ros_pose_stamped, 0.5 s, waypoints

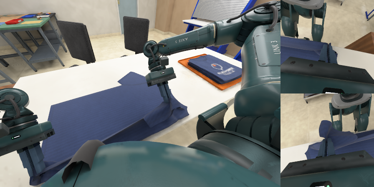R 276 -240 139, -75 2 -66, 2 100 1, 5. L 257 223 85, -74 0 -67, 0 100 0, 5. Base. Camera 102 -35 431, 62 -30 -72, -43 -90 0
right_pose: {position: {x: 0.2760, y: -0.2400, z: 0.1387}, orientation: {x: -0.006, y: -0.911, z: -0.008, w: 0.412}}
right_gripper: {position: 0.0045}
left_pose: {position: {x: 0.2574, y: 0.2233, z: 0.0849}, orientation: {x: -0.001, y: -0.913, z: 0.000, w: 0.407}}
left_gripper: {position: 0.0054}
base: {forward: 0.0000, left: 0.0000, turn_left: 0.000}

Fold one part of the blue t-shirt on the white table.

right_pose: {position: {x: 0.3377, y: -0.2402, z: 0.0906}, orientation: {x: -0.007, y: -0.898, z: -0.007, w: 0.441}}
right_gripper: {position: 0.0000}
left_pose: {position: {x: 0.2920, y: 0.2233, z: 0.0576}, orientation: {x: 0.000, y: -0.899, z: -0.003, w: 0.437}}
left_gripper: {position: 0.0067}
base: {forward: 0.0001, left: 0.0000, turn_left: 0.000}
